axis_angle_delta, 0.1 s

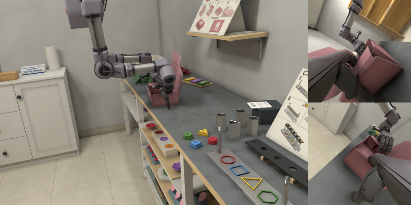R 361 -121 819, 12 2 -99, -3 100 1, 64, tips 15 7 124, 24 86 126, 5 86 125, -14 87 122, -36 87 109. L 397 107 853, 40 -45 -80, 6 88 -47, 74, tips 14 -2 125, 25 -92 126, 5 -90 125, -15 -91 122, -37 -88 109. Base. Camera 49 -1466 1318, 17 93 -33, 98 -21 -8

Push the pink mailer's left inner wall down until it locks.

right position: -0.3 0.0 -0.8; rotation: -0.97 -0.24 0.05 0.8; gripper: 6.8; thumb: 0.0 0.0 0.0; index: 0.1 0.9 -0.1; middle: 0.0 0.0 0.0; ring: 0.0 0.0 0.0; little: 0.0 0.1 0.0
left position: -0.1 -0.1 0.0; rotation: -0.73 0.66 0.14 0.2; gripper: 5.7; thumb: 0.1 -1.2 0.1; index: 0.0 0.2 0.0; middle: 0.0 0.3 0.0; ring: 0.0 0.2 0.0; little: 0.0 0.1 0.0
base: 0.0 0.0 0.0
